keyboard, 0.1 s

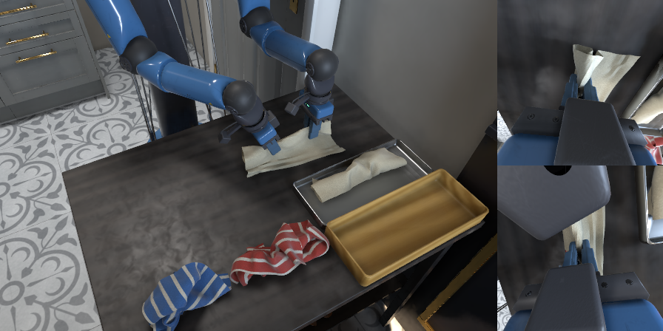R 61 748 709, 38 91 18, 46 -1 -89, 11. L 172 758 779, 0 100 1, 44 1 -90, 14. Base. Camera 790, 0 76 65, 100 1 0

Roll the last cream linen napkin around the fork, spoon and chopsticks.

R> x3 L> x4
